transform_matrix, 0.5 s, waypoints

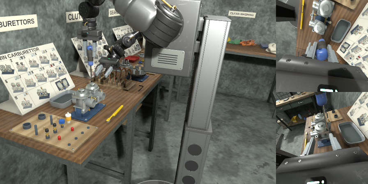R 418 -130 1008, 13 90 -42, 99 -15 0, 48. L 451 -57 1134, 0 -1 -100, 100 -4 0, 33. Base. Camera -19 987 1428, 18 -90 -40, -97 -23 6
right matrix: 0.067 0.989 0.134 0.418 0.419 -0.149 0.896 -0.130 0.906 -0.004 -0.424 1.008; gripper: 0.048
left matrix: 0.036 0.999 -0.001 0.451 0.999 -0.036 -0.009 -0.057 -0.009 -0.001 -1.000 1.134; gripper: 0.033
base: 0.000 0.000 0.000

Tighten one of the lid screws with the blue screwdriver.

right matrix: 0.067 0.989 0.134 0.417 0.419 -0.149 0.895 -0.129 0.905 -0.004 -0.425 1.008
left matrix: -0.851 0.526 0.001 0.447 0.526 0.851 0.000 -0.058 -0.001 0.001 -1.000 1.134; gripper: 0.000
